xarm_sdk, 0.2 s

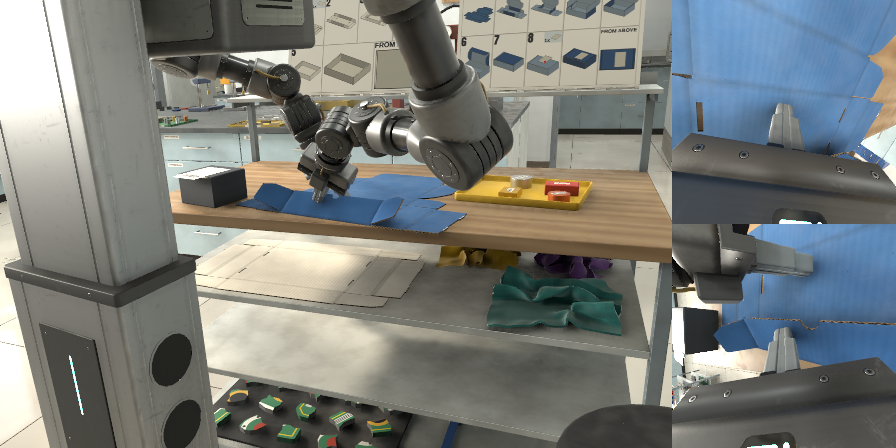R 463 56 40, 42 54 -73, 21 -84 -50, 0. L 556 48 16, 9 -44 -89, -6 -90 44, 0. Base. Camera -507 -583 331, 81 50 -29, 51 -86 -5
right.set_servo_cartesian([463.2, 56.4, 40.1, -145.5, -27.9, -3.8])
right.set_gripper_position(0)
left.set_servo_cartesian([555.7, 47.6, 15.7, 153.7, -6.2, -0.5])
left.set_gripper_position(0)
base.move(0.0, 0.0, 0.0)

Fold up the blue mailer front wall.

right.set_servo_cartesian([465.6, 53.8, 30.5, -146.3, -27.1, -3.6])
right.set_gripper_position(3)
left.set_servo_cartesian([554.8, 47.9, 3.6, 154.2, -5.9, -0.7])
